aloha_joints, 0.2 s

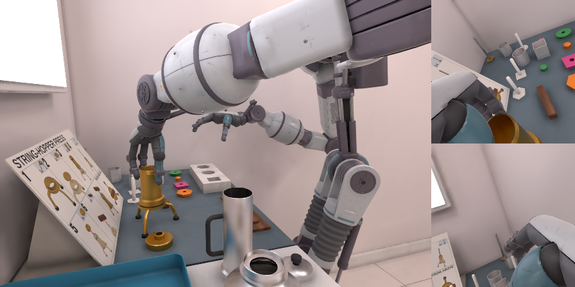R joints -12 18 -6 138 31 -40 42, 472 -79 1030, 38 76 -52, 92 -25 30, 119, tips 21 -14 152, 30 130 154, 6 130 155. L joints 54 77 -65 114 75 -42 1, 561 357 972, -1 0 -100, -81 58 1, 67, tips 21 -14 153, 30 -101 155, 6 -101 155. Torso joints 568. Base. Camera 261 1010 1192, 16 -97 -19, -99 -17 -1
[0.946, 1.342, -1.141, 1.988, 1.302, -0.730, 0.018, 0.56, 0.021, -0.014, 0.153, 0.030, -0.101, 0.155, 0.006, -0.101, 0.155, -0.210, 0.313, -0.099, 2.402, 0.541, -0.701, 0.727, 1.00, 0.021, -0.014, 0.152, 0.030, 0.130, 0.154, 0.006, 0.130, 0.155, 0.568, 0.000, 0.000, 0.000]

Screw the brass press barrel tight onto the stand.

[0.815, 1.335, -1.020, 2.067, 0.967, -0.808, 0.506, 0.56, 0.021, -0.015, 0.154, 0.030, -0.102, 0.155, 0.006, -0.102, 0.155, -0.212, 0.312, -0.100, 2.401, 0.540, -0.702, 0.727, 1.00, 0.021, -0.014, 0.152, 0.030, 0.130, 0.154, 0.006, 0.130, 0.155, 0.569, 0.000, 0.000, 0.000]
